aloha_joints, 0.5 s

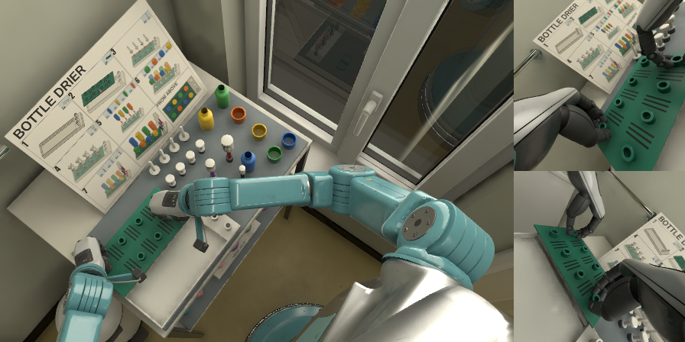R joints 31 24 -38 104 18 -74 27, 508 -127 65, 0 0 -100, 96 27 0, 10, tips 15 33 124, 21 59 125, 4 58 125. L joints 73 19 -91 77 42 -49 50, 577 34 64, 0 0 -100, -91 41 0, 10, tips 16 -35 125, 22 -60 126, 4 -59 125. Torso joints 317. Base. Camera 216 -3 1035, 18 -31 -93, -85 -53 1
[1.282, 0.333, -1.589, 1.349, 0.731, -0.859, 0.869, 0.10, 0.016, -0.035, 0.125, 0.022, -0.060, 0.126, 0.004, -0.059, 0.125, 0.544, 0.412, -0.672, 1.817, 0.315, -1.289, 0.472, 0.10, 0.015, 0.033, 0.124, 0.021, 0.059, 0.125, 0.004, 0.058, 0.125, 0.317, 0.000, 0.000, 0.000]

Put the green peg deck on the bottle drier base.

[1.200, 0.486, -1.622, 1.770, 0.495, -1.047, 1.136, 0.00, 0.016, -0.044, 0.122, 0.020, -0.053, 0.123, 0.004, -0.056, 0.124, 0.325, 0.489, -0.704, 2.129, 0.179, -1.378, 0.590, 0.00, 0.016, 0.041, 0.122, 0.020, 0.053, 0.123, 0.004, 0.055, 0.124, 0.317, 0.000, 0.000, 0.000]
